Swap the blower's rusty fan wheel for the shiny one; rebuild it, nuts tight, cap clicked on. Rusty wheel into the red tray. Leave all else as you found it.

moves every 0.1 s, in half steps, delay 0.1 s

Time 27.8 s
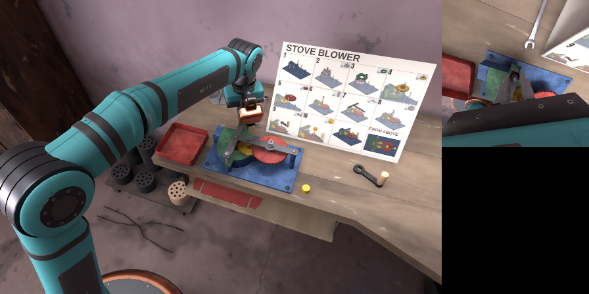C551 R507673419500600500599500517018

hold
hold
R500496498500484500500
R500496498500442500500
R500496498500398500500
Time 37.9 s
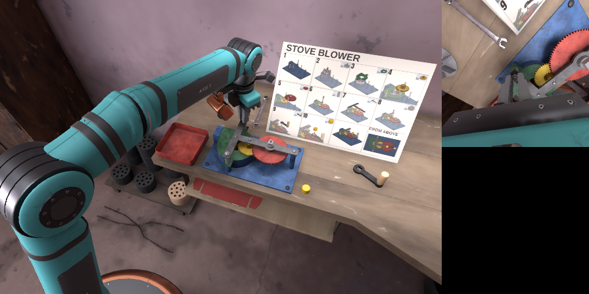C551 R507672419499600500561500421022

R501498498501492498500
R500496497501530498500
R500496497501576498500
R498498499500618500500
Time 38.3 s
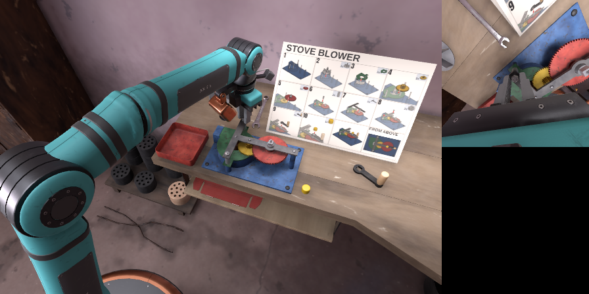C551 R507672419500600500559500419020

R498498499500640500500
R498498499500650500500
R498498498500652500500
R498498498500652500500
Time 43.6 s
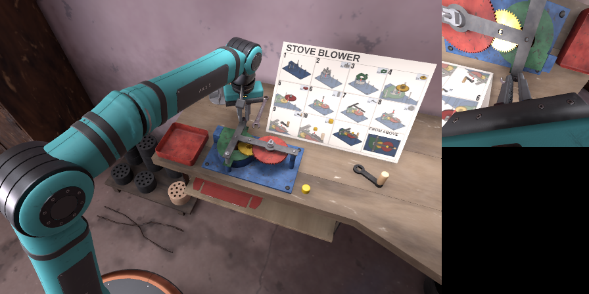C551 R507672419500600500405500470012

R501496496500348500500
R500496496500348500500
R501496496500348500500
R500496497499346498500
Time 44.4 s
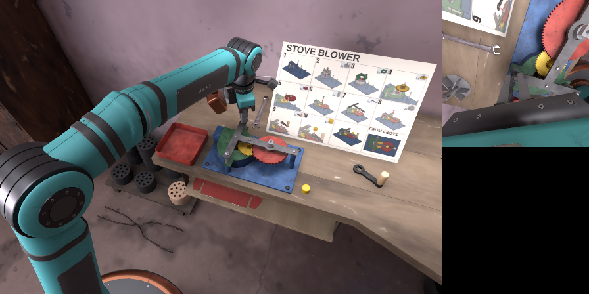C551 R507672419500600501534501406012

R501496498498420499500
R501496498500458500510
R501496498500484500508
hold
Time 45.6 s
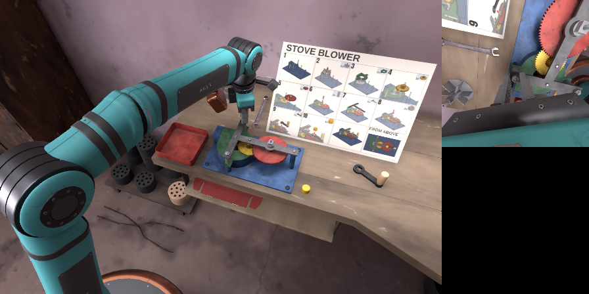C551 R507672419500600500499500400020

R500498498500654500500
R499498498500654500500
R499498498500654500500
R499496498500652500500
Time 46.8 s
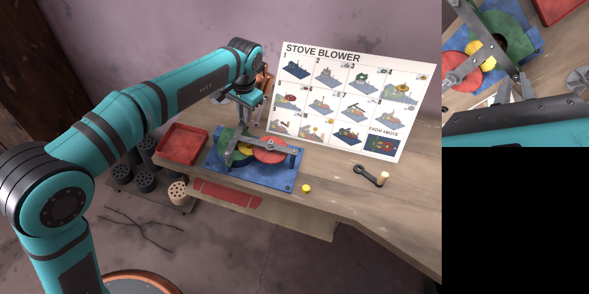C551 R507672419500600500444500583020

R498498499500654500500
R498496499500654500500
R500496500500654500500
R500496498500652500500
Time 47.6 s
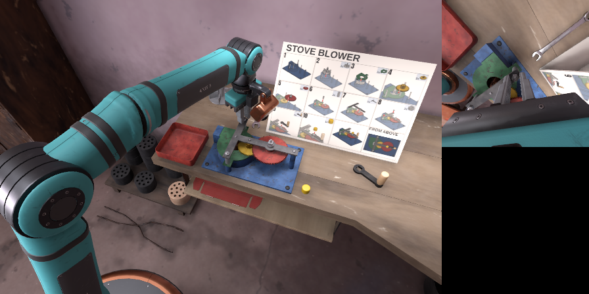C551 R507672419500600500585500553020

R498498499500588500500
R498498499500550500480
hold
hold
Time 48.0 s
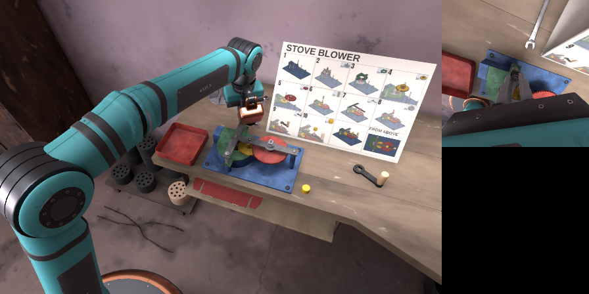C551 R507672419500600500598500517012

hold
R500498498500488500500
R500498498500448500500
R500498498500404500500
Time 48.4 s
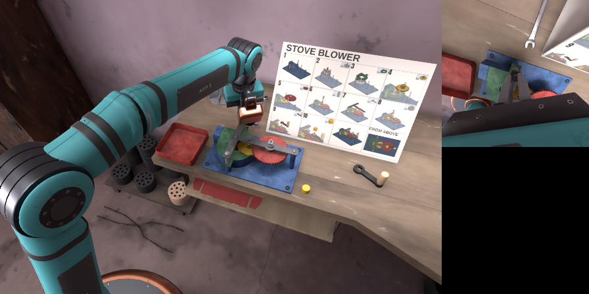C551 R507672419500600500597500523012

R500498498500368500500
R501498498501352498500
R498498499501346498500
R499498499501344499500
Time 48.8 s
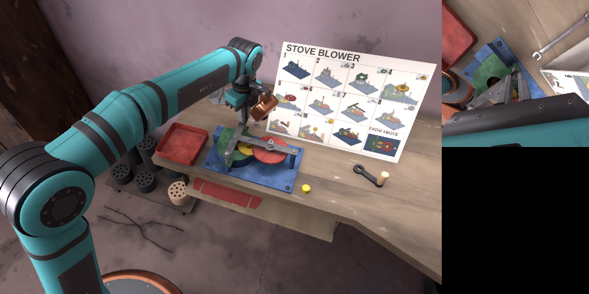C551 R507672419500600500558500582012

R499496498502344499500
R499496498502344499500
R500496498500344500500
R498496498500344500500
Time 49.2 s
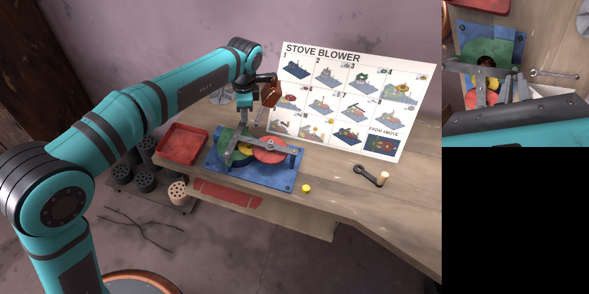C551 R507672419500600500479500598012

R498496498500342500500
R499496497500342500500
R500496497500342500500
R499498496500344500500
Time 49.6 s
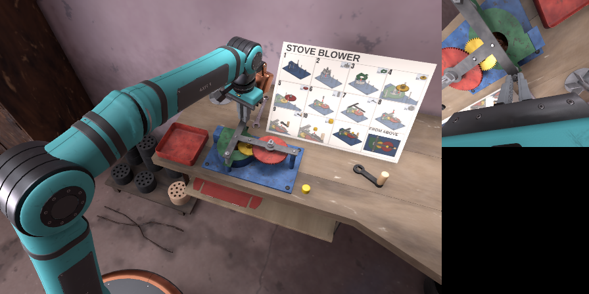C551 R507672419500600500413500550012

R500498496500344500500
R499498496500344500500
R500498496500342500500
R500498496500342500500
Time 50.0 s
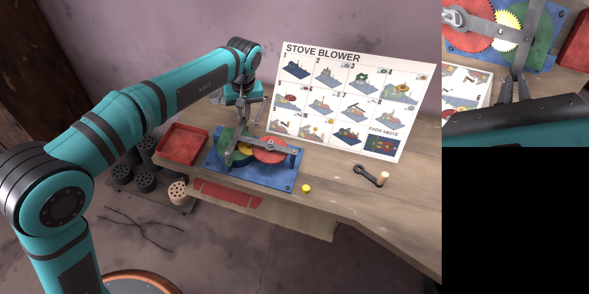C551 R507672419500600500405500470012

R501498496500346500500
R500498496500358500500
R500496497500380500500
R500494497500420500500
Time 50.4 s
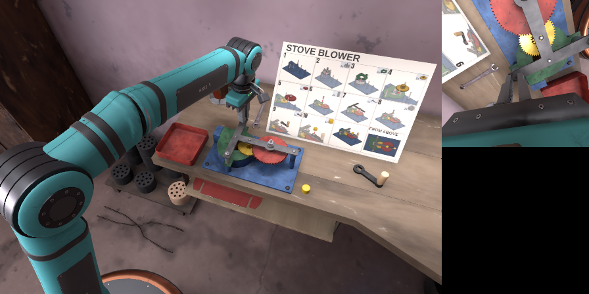C551 R507672419500600501453501412012

R501492497
hold
hold
hold
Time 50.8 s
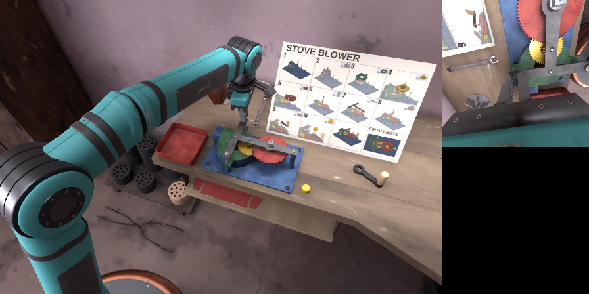C551 R507671419500600501470501405012

hold
R501484497
R496474499498504499500
R475472506498526499500
R447480517500554500500
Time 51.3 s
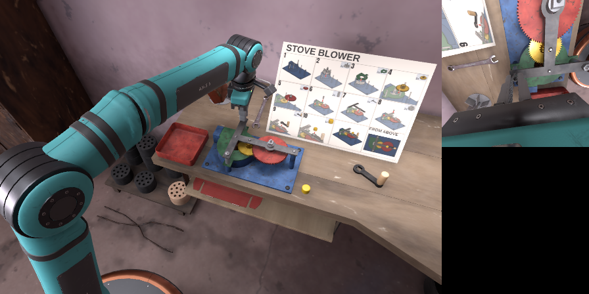C551 R506669419500600500468500405012

R415500529500586500500
R393518539500608500500
R378534544500622500500
R373546546502628499500
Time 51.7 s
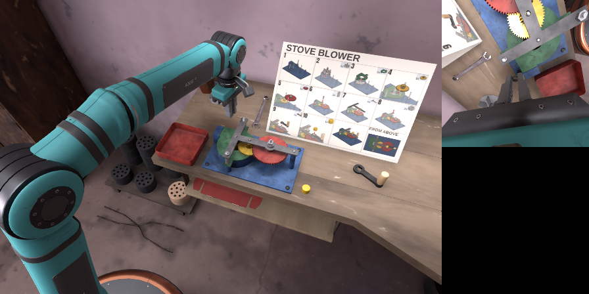C551 R492670424500600499426500432012

R373554543503628500500
R375562543502628501500
R381570540502622501500
R388578537502614500500
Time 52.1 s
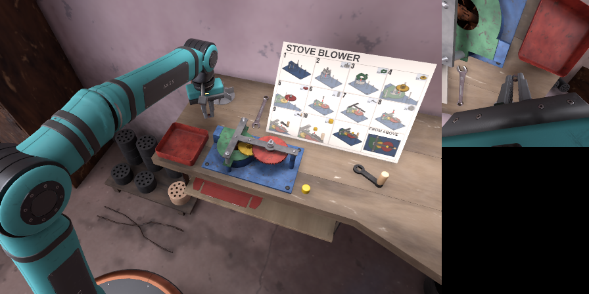C551 R473680431500600500400500493012

R410578530502592500500
R434574522502566500500
R461562510500540502500
R482546503
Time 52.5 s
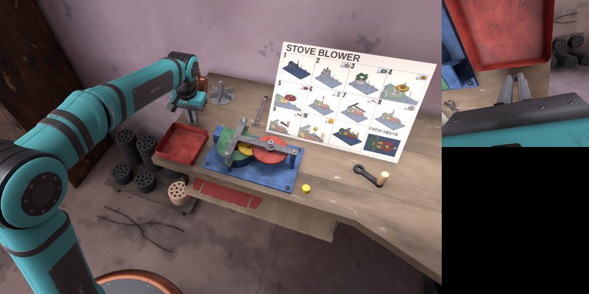C551 R461691436501600500406500535012

R493528498
R497512499
hold
hold
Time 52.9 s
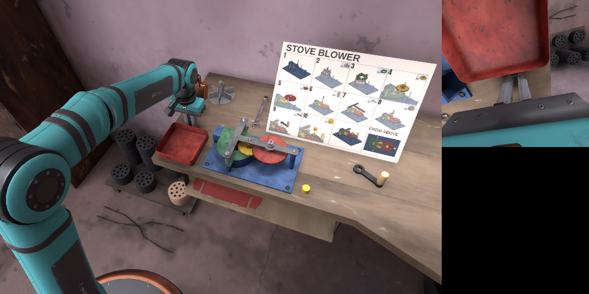C551 R460695436500600500407500538012

hold
hold
R499498498500500500512
hold
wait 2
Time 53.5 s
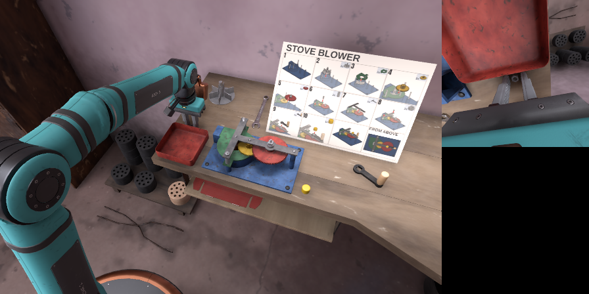C551 R460695436500600500407500538024

R501482497502502499500
R505456496502506499500
R516430487502526499500
R537412474500558500500
R554412460500590500500
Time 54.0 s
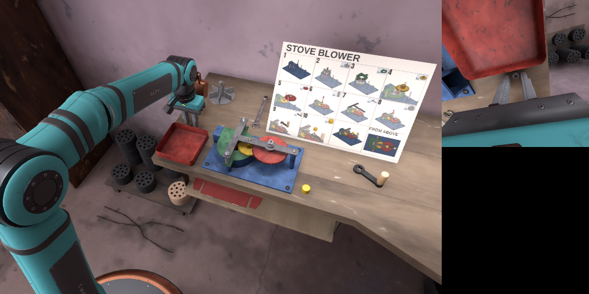C551 R461689435500600500410500544024

R566422451500612500500
R570434443500624500500
R567448437500628500500
R564456436500628500500
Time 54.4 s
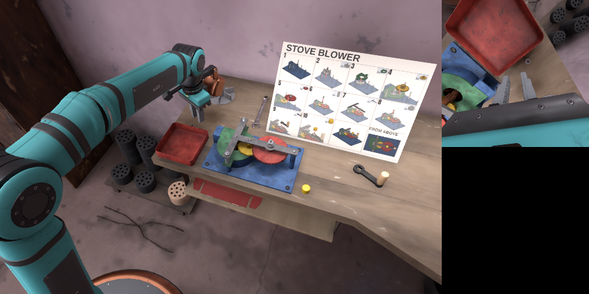C551 R471678428500600500448499586024

R560462434498628499500
R556466431498628499500
R551470427498628500500
R548474425500630500500
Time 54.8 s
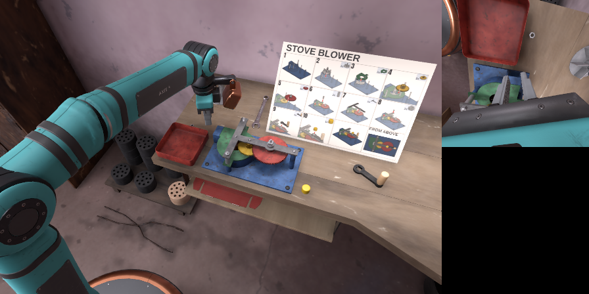C551 R480672418500600500514500599024

R542476423500630500500
R539480421500630500500
R535482418497628499500
R532484416497628500500
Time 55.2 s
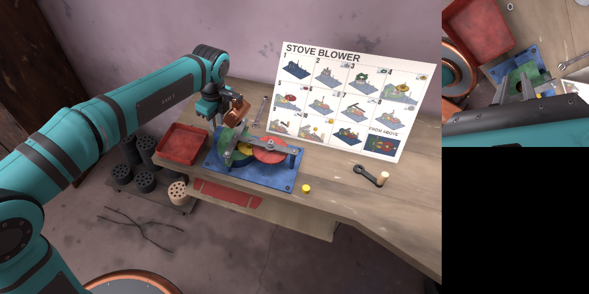C551 R487669407500600501574500567024

R529486414498628499500
R524490413500626500500
R520494414500622500500
R513504425500604500500
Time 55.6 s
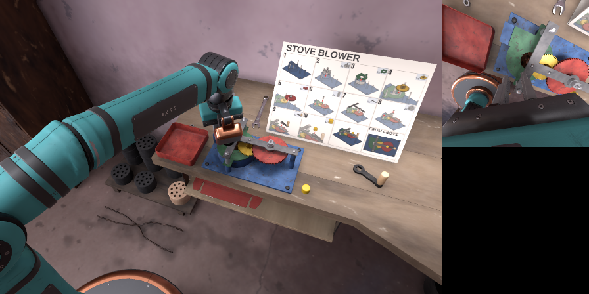C551 R491667395500600500599500514024

R509518444498580500500
R504528463498550500500
R501534481
R499526490
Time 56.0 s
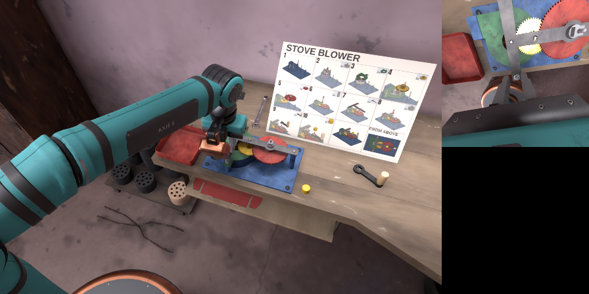C551 R493670385500600500594500465024

R498516494500504500500
R499506498500502500476
hold
hold
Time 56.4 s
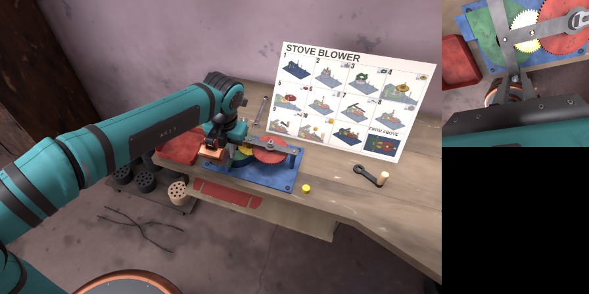C551 R493673385500600500592500462014

hold
hold
hold
R499498498500454500500
R499498498502408499500
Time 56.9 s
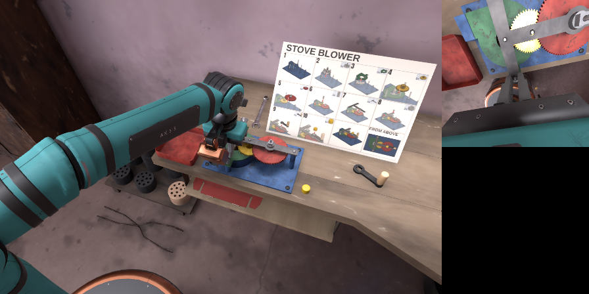C551 R493673385500600500594500465012

R499498498502370499500
R500498498502354500500
R500498498500350498500
R500498498500348498500
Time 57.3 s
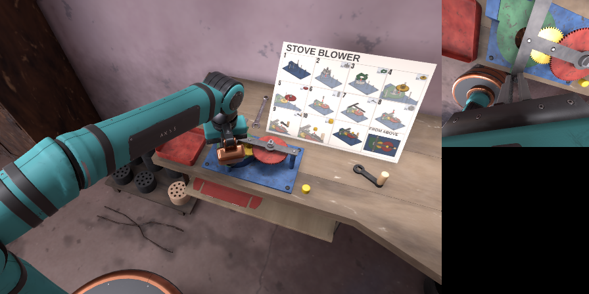C551 R493673385500600500594500535012

R500498500501348498500
R500498500500348500500
R499498499500346500500
R499498498500346500500
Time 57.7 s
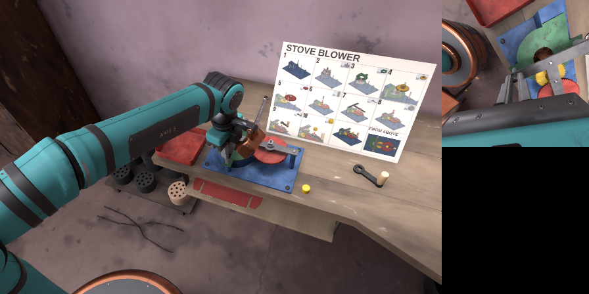C551 R493673385500600500540500592012

R499498498500346500500
R500498498500348500500
R500498498500348500500
R498498498502348500500
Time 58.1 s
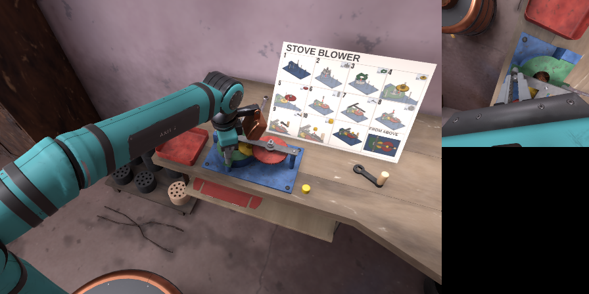C551 R493673385500600500461500592012

R499498497502346501500
R500498497500346500500
R500498497500346500500
R499498498500348500500
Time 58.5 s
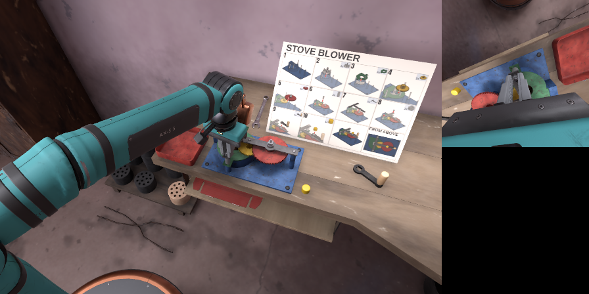C551 R493673385500600500410500544012

R499498498500348500500
R500498498500348500500
R500498498500346500500
R501498498500346500500
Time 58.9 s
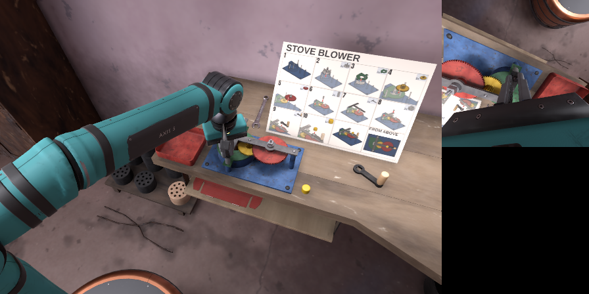C551 R493673385500600500410500456012

R501498498500346500500
R500498497500348500500
R500498497500348500500
R501498497500348500500
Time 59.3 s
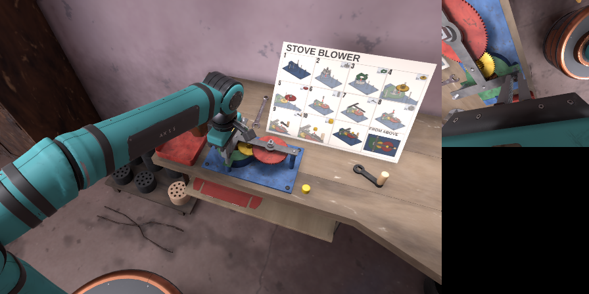C551 R493673385500600501470500404012

R501498497499350498500
R500498498500354498500
R500498498500382498500
R501498498501424498510
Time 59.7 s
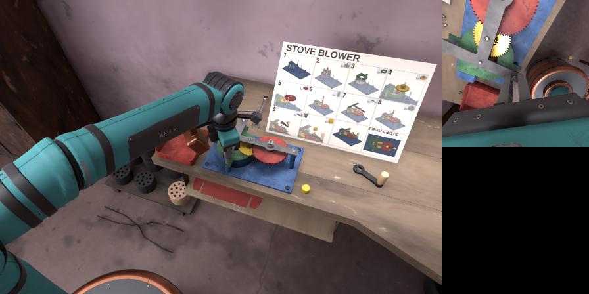C551 R493673385499600500538501407012

R501498498501464498508
hold
R498498499500526500500
R498498499500572500500
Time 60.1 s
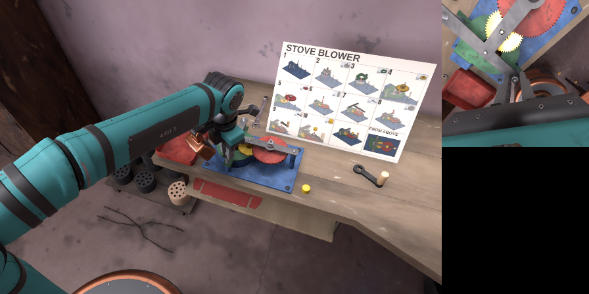C551 R493673385500600501557500418020

R498498499500614500500
R498498499500638500500
R498498499500648500500
R498498498500652500500
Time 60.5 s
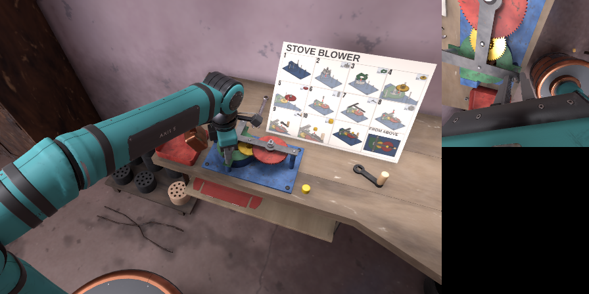C551 R493673385500600500497500400020

R500498498500652500500
R500496498500652500500
R499496498500652500500
R499498498500654500500
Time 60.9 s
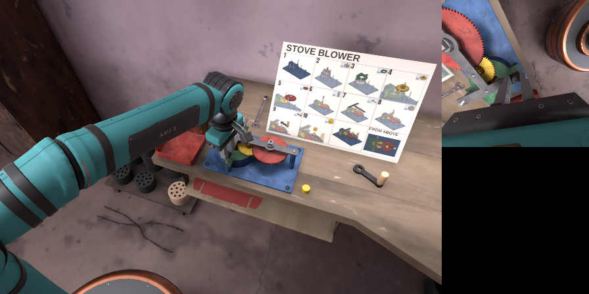C551 R493673385500600500425500433020

R499498499500654500500
R498498499500654500500
R498498499501652498500
R498498500500652498500
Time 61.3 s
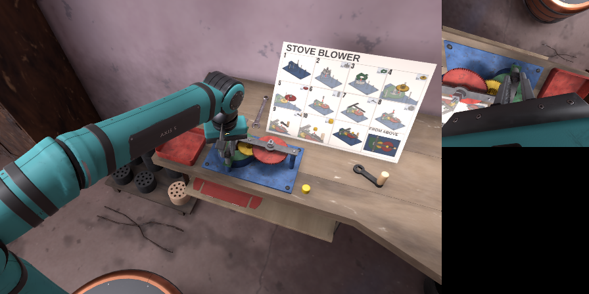C551 R493673385500600500400500509020

R498498498500652498500
R498498499500654500500
R499498498500654500500
R499498498500654500500
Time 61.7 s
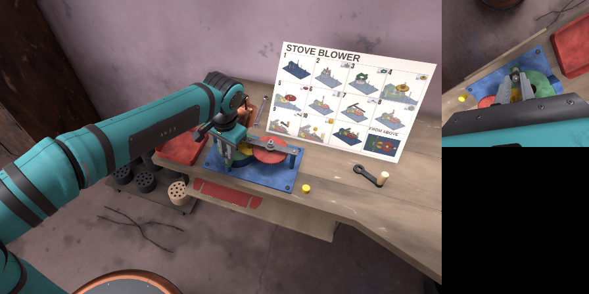C551 R493673385500600500430500571020

R500496500500652500500
R498496499501652498500
R498496499501652498500
R498498498500654500500
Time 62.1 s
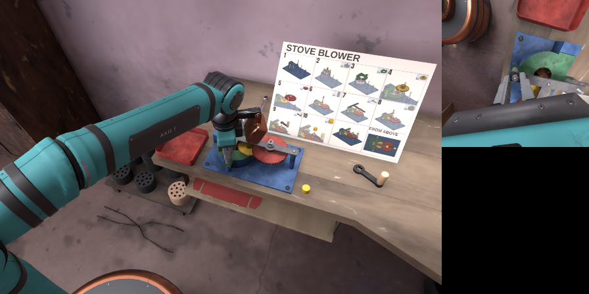C551 R493673385500600500514500599020

R500498498500654500500
R499498498498654501500
R499498498498648501500
R499498499500640500500
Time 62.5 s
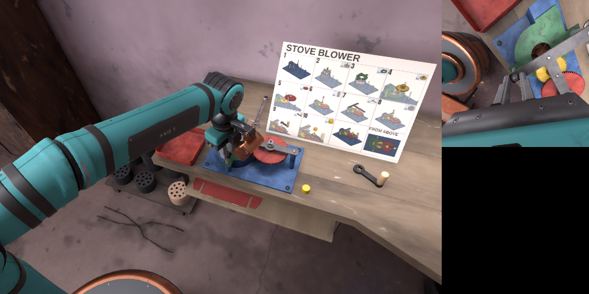C551 R493673385500600500575500566020

R498498499500614500500
R498498499500574500500
R498498499500538500500
hold
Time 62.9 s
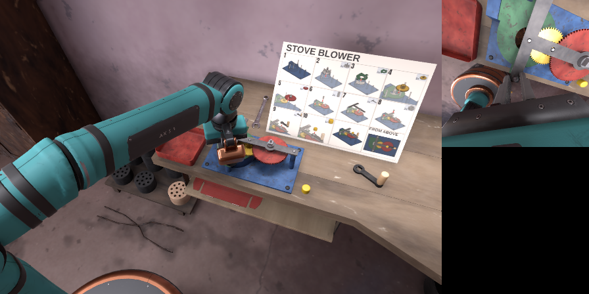C551 R493673385500600500599500512020

hold
hold
hold
R500498498500500500480
hold
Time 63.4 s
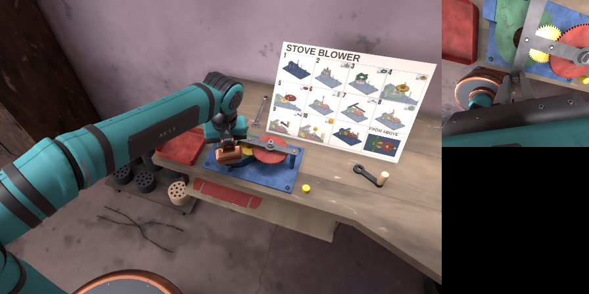C551 R493673385500600500599500510018

hold
hold
R500498500500480500500
R500498500500436500500
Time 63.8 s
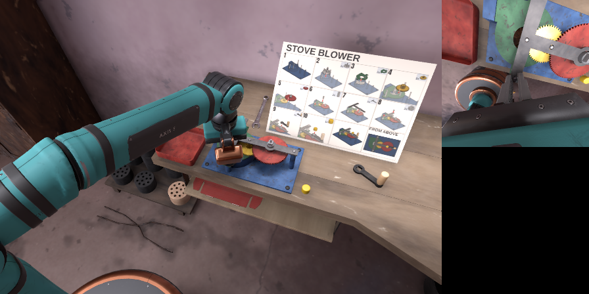C551 R493673385500600500599500512012

R500498500500394500500
R500498500500364500500
R500498500500352500500
R498496499500348500500
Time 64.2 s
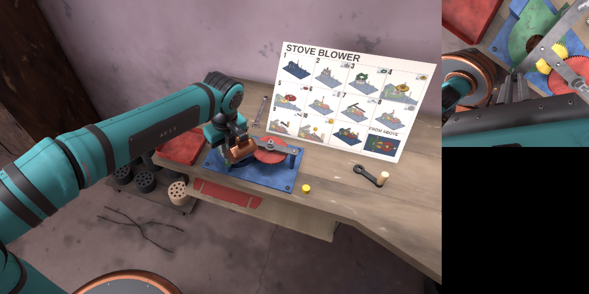C551 R493673385500600500575500566012

R499496499501348499500
R499496498502348499500
R499496498502348499500
R500498498502346500500
